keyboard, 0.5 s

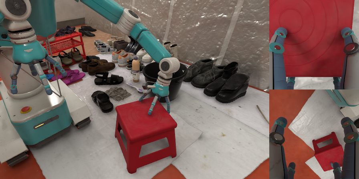R -294 265 440, 0 100 1, 75 0 66, 126, tips 0 -73 123, 72 0 123, 0 72 123, -72 0 123. L 86 525 626, -27 96 -10, -89 -21 41, 126, tips 0 73 123, 73 0 123, 0 -73 123, -73 0 123. Camera 740, -1 56 83, 100 2 0

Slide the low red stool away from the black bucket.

L> a32 s10 q3
